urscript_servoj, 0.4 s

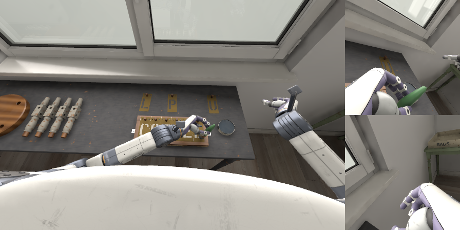R joints -14 55 -4 128 -3 -70 133, 497 -400 957, 74 20 -64, 26 -96 0, 21, tips 15 22 124, 15 72 125, 6 43 74, -10 40 66, -22 39 60. L joints 11 22 -59 111 15 -29 85, 375 -135 878, -14 -90 -41, -99 12 8, 15, tips 15 -31 125, 24 -60 126, 6 -61 125, -10 -43 56, -22 -42 51. Torso joints 745. Base. Head 4 60. Camera 115 5 1439, 50 4 -87, 7 -100 0
servoj([-0.2518, 0.9531, -0.0739, 2.2394, -0.0593, -1.2166, 2.3166]) # right
rq_move(199) # right
set_thumb([0.015, 0.022, 0.124]) # right
set_index([0.015, 0.072, 0.125]) # right
set_middle([0.006, 0.043, 0.074]) # right
set_ring([-0.010, 0.040, 0.066]) # right
set_little([-0.022, 0.039, 0.060]) # right
servoj([0.1994, 0.3918, -1.0312, 1.9336, 0.2693, -0.5017, 1.4870]) # left
rq_move(216) # left
set_thumb([0.015, -0.031, 0.125]) # left
set_index([0.024, -0.060, 0.126]) # left
set_middle([0.006, -0.061, 0.125]) # left
set_ring([-0.010, -0.043, 0.056]) # left
set_little([-0.022, -0.042, 0.051]) # left
set_torso([0.745])
set_base([0.000, 0.000, 0.0000])
set_head([0.0711, 1.0482])

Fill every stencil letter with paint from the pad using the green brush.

servoj([-0.2527, 0.9534, -0.0733, 2.2395, -0.0594, -1.2163, 2.3170]) # right
rq_move(200) # right
set_thumb([0.015, 0.021, 0.124]) # right
set_index([0.015, 0.073, 0.125]) # right
set_middle([0.006, 0.043, 0.075]) # right
set_little([-0.021, 0.039, 0.059]) # right
servoj([0.1951, 0.3900, -1.0304, 1.9318, 0.2665, -0.4987, 1.4837]) # left
rq_move(254) # left
set_thumb([0.016, -0.052, 0.117]) # left
set_index([0.022, -0.049, 0.122]) # left
set_middle([0.006, -0.053, 0.121]) # left
set_little([-0.021, -0.041, 0.052]) # left
set_base([0.000, 0.000, -0.0001])
